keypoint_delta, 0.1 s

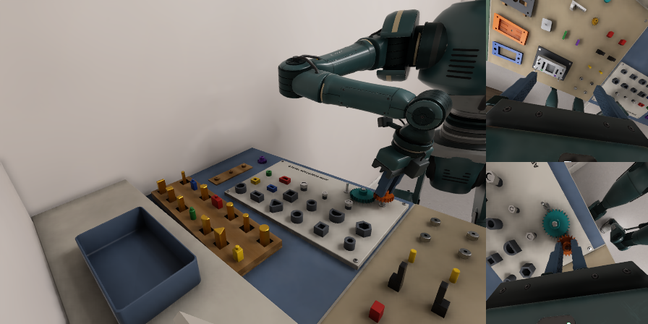R 303 362 535, -11 96 24, 90 0 43, 17. L 416 149 246, 0 100 0, -83 0 56, 110. Base. Camera 420, -4 44 90, 100 8 0

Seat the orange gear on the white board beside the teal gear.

R499506500508500505493500498 L500500500 B500500500
